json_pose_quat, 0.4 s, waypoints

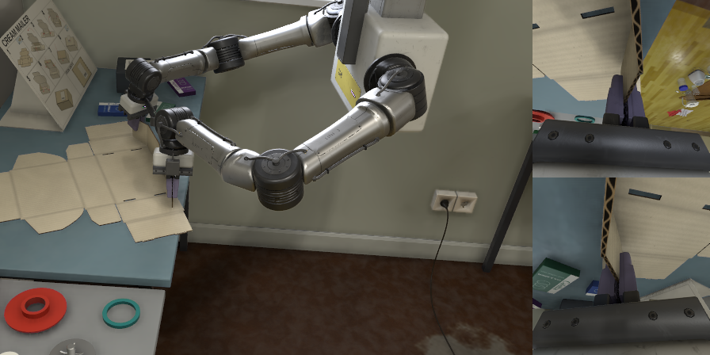R 652 -143 53, 16 -21 -97, 80 60 0, 2. L 563 191 54, 3 25 -97, -99 12 0, 2. Base. Camera 642 1431 965, -20 -80 -57, -98 18 10
{"right": {"position": [0.652, -0.143, 0.053], "rotation": [0.117, 0.444, 0.886, -0.058], "gripper": 0.002}, "left": {"position": [0.563, 0.191, 0.054], "rotation": [0.097, -0.659, 0.741, 0.084], "gripper": 0.002}, "base": [0.000, 0.000, 0.000]}

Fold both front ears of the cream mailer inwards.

{"right": {"position": [0.651, -0.146, 0.057], "gripper": 0.004}, "left": {"position": [0.561, 0.193, 0.057], "rotation": [0.098, -0.656, 0.744, 0.088], "gripper": 0.003}}
